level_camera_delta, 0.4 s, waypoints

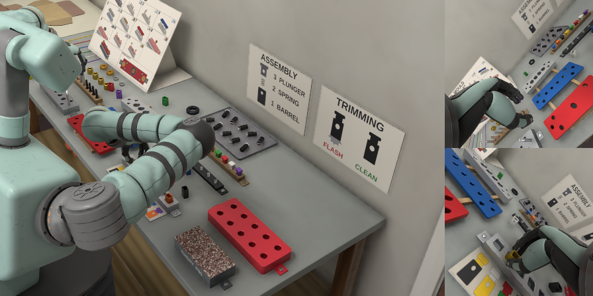R -218 893 1136, 3 100 1, 75 -3 66, 16, tips 13 24 105, 18 54 105, 3 52 106. L -422 741 1354, 0 100 0, -81 0 -59, 33, tips 13 -17 104, 18 -62 105, 4 -63 106. Base. Camera 934, 2 60 80, 100 -3 0

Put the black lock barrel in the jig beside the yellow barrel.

R501461498500500500521t500490500i500511501m500512500 L522500479500501500503t500502500i500499500m500500500 B500500500
